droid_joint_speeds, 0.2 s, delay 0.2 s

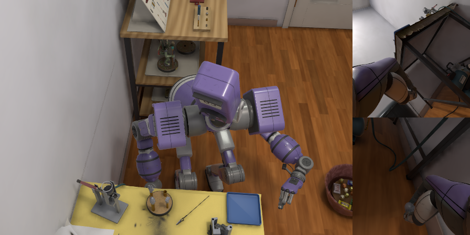R joints 5 16 -5 87 -43 -41 98, 214 -351 117, -9 -5 -99, 61 -79 -1, 9, tips 15 29 124, 15 63 125, 6 45 63, -10 43 55. L joints 13 11 36 108 115 -73 -106, 400 265 413, 63 -43 -64, -36 57 -74, 0, tips 15 -38 124, 19 -50 125, 6 -44 68, -10 -41 60. Torso joints 20. Base. Camera 1009 -296 1827, -64 11 -76, 17 99 0

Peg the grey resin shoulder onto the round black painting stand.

[-0.03, 0.02, -0.01, 0.08, 0.06, -0.06, -0.06, 1.00, 0.000, 0.000, 0.000, 0.000, 0.000, 0.000, 0.000, 0.000, 0.000, 0.000, 0.000, 0.000, 0.02, -0.01, 0.03, 0.05, -0.05, -0.01, 0.09, 1.00, 0.000, 0.000, 0.000, 0.000, 0.000, 0.000, 0.000, 0.000, 0.000, 0.000, 0.000, 0.000, 0.077, 0.000, 0.000, 0.00]
